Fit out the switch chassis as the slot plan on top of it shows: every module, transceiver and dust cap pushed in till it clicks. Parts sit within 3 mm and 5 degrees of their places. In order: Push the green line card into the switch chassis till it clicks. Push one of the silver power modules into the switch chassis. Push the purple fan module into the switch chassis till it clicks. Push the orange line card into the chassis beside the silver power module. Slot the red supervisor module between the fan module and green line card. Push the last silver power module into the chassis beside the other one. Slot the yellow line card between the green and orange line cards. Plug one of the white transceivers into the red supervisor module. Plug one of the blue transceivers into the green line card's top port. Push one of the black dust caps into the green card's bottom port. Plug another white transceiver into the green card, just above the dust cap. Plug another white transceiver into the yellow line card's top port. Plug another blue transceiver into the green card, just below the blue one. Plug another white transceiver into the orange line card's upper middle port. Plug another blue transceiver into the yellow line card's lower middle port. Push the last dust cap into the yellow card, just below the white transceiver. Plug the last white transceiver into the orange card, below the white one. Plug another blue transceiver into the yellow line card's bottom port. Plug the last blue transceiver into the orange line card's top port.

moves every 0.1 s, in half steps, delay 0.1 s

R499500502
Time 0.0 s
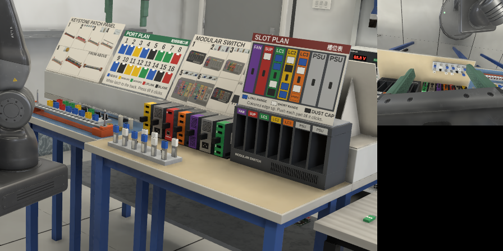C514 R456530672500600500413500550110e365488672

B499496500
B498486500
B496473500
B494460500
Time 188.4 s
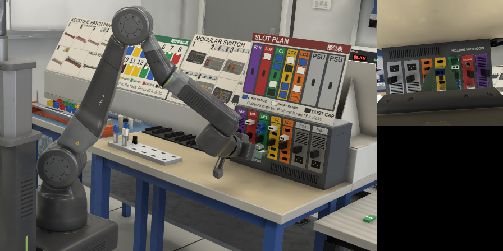C514 R561622676563534570426500567018e464528636

R503500507
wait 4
R497498501
hold
R497498501
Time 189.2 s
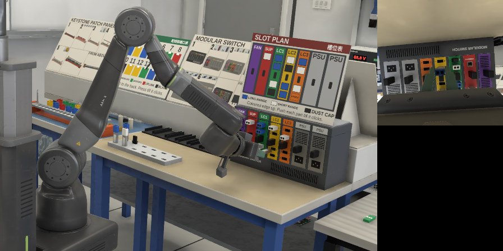C514 R562622678563534570426500567018e466528637

R497498501
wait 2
R501498503
R503498507503500499500
R504498508
R506498509
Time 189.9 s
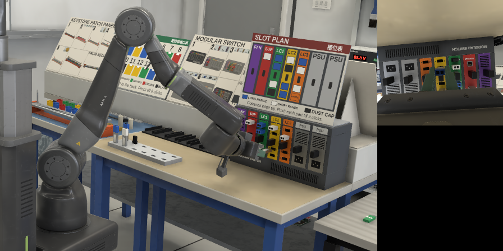C514 R563622679563534570426500567018e466528637

R506498509
R506500509
R507500507
R506498509
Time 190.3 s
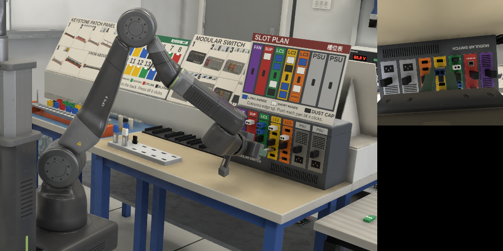C514 R564622680563534570426500567018e467529638

R506498509
R506498509
R506500509
R504500508
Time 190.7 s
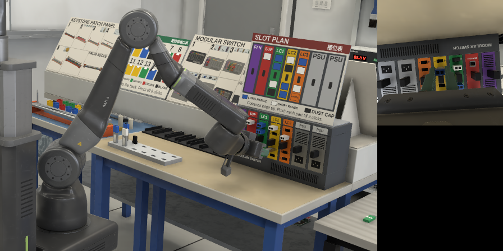C514 R566622682563534570426499567018e468530638

R504498508
R506498509
R506500509
R506500509
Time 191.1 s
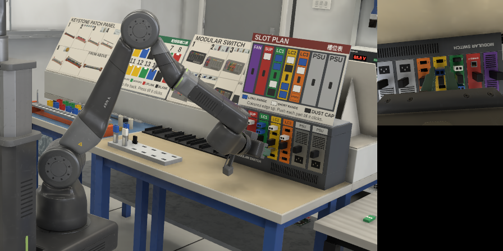C514 R568622684563534570426500567018e469530639

R506498509
R505500511
R505500511
R507500512
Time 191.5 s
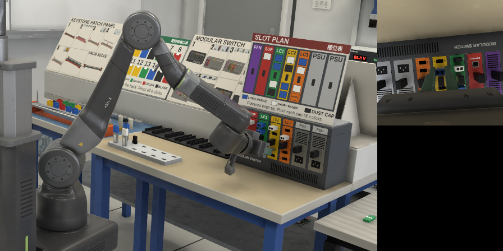C514 R569622685563534570426500567018e470531640

R508500510
R508500510
R510500514
R511500515
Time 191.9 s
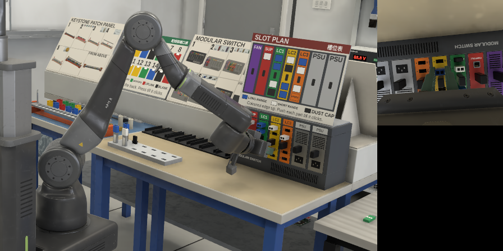C514 R570622687563533570426499567018e471531640

R511500515
R510500514
R509500516
R509500516
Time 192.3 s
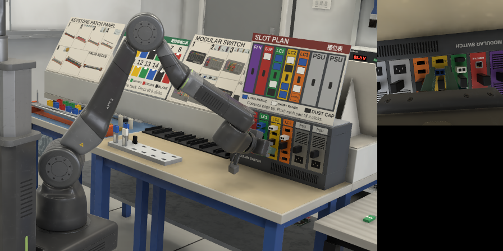C514 R572622689563533570426499567018e472532641

R509500516
R510500514
R508500513
hold
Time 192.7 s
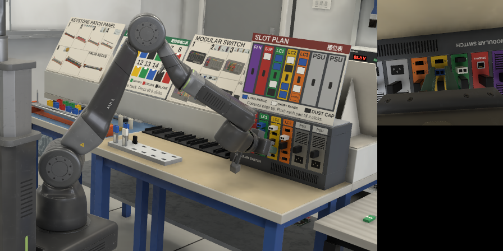C514 R574622690563534570426499567018e473532642

hold
R503500507
R499500502501500498515
R499500502501500498512
hold
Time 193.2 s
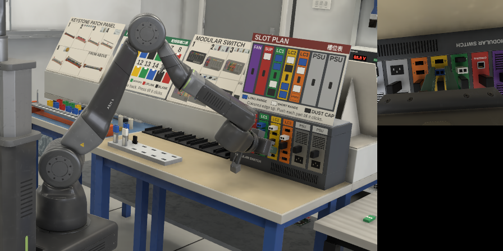C514 R574622690563533570426500567018e473532642

hold
R495498497
R479498478
R461498461
